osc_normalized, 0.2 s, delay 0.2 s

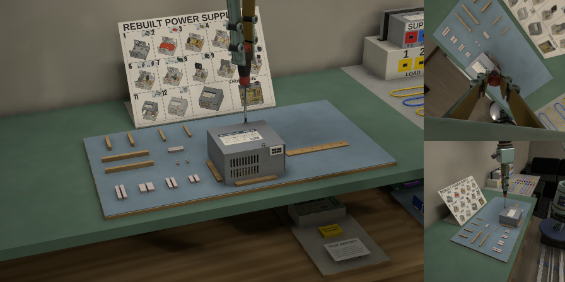R 945 -214 284, -2 3 -100, -49 -87 -1, 30. Base. Camera 914 1263 816, 7 -89 -46, -100 -6 -3

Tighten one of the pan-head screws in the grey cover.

[-0.010, -0.006, 0.000, 0.000, -0.007, -0.492, 0.76, 0.000, 0.000, 0.000]
